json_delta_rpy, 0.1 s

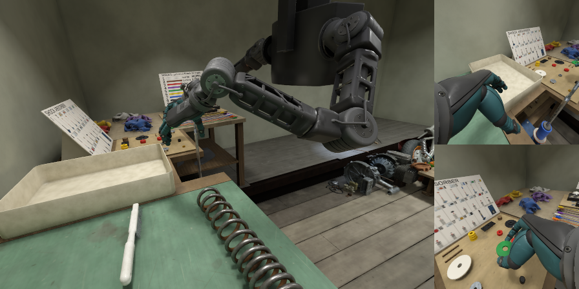R 564 -316 951, 57 24 -79, 39 -92 0, 24, tips 15 19 124, 16 71 125, 6 45 63, -10 43 56. L 579 145 1001, -16 -47 -87, -94 34 0, 84, tips 15 3 124, 21 -96 126, 4 -96 126, -12 -97 122. Base. Camera 703 733 1182, -33 -88 -35, -92 38 -7

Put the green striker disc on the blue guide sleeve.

{"right": {"position": {"x": -4.3, "y": 21.3, "z": 7.8}, "rotation": {"roll": -0.1, "pitch": 0.0, "yaw": 2.5}, "grip": 0.09}, "left": {"grip": 0.87}}
